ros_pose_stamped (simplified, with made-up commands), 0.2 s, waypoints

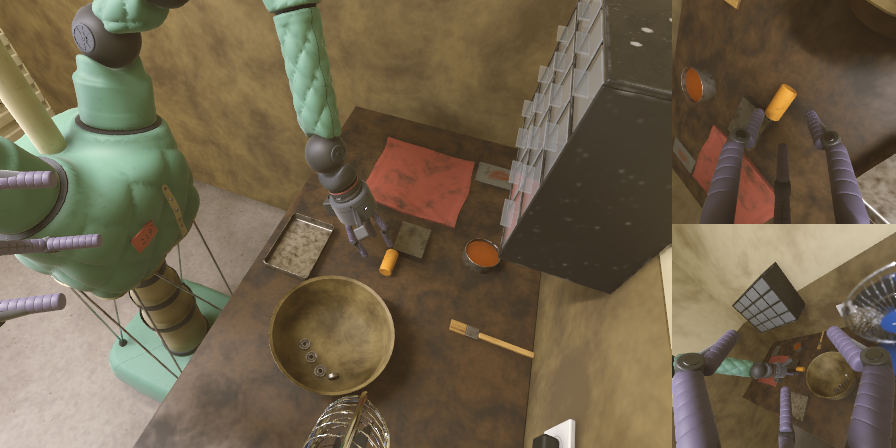R 438 -252 478, 83 55 -7, 54 -84 -12, 102. L 625 150 71, 48 0 -87, -44 -86 -24, 54. Camera 727 -358 767, -22 58 -78, 92 38 2
right_pose: {position: {x: 0.4381, y: -0.2518, z: 0.4776}, orientation: {x: -0.713, y: -0.168, z: -0.640, w: 0.233}}
right_gripper: {position: 0.1019}
left_pose: {position: {x: 0.6253, y: 0.1495, z: 0.0706}, orientation: {x: -0.935, y: 0.252, z: -0.242, w: 0.065}}
left_gripper: {position: 0.0541}

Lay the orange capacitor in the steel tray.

right_pose: {position: {x: 0.4378, y: -0.2517, z: 0.4777}, orientation: {x: -0.712, y: -0.168, z: -0.641, w: 0.233}}
left_pose: {position: {x: 0.6416, y: 0.1499, z: 0.0401}, orientation: {x: -0.935, y: 0.251, z: -0.243, w: 0.062}}
left_gripper: {position: 0.0620}
